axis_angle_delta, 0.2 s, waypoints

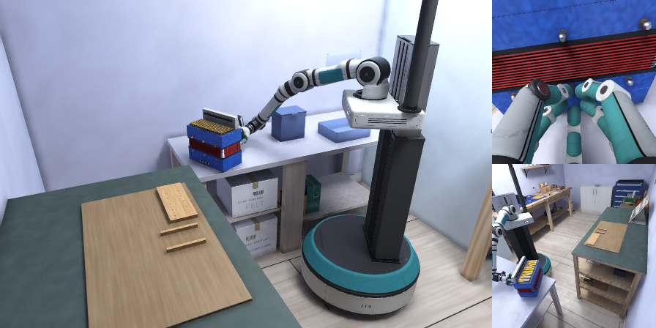R 732 -154 731, 58 79 -21, 29 -44 -85, 16, tips 0 -16 147, 16 -5 147, 10 13 147, -9 13 146, -15 -5 147. Base. Camera 403 1655 1510, 11 -89 -44, -99 -12 -1

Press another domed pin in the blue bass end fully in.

position: 1.4 -0.3 0.1; rotation: 0.00 -0.22 -0.97 0.8; gripper: 1.6; thumb: 0.0 0.0 0.0; index: 0.1 0.0 0.0; middle: 0.0 0.0 0.0; ring: 0.0 0.0 0.0; little: 0.0 0.0 0.0
base: 0.0 0.0 0.0
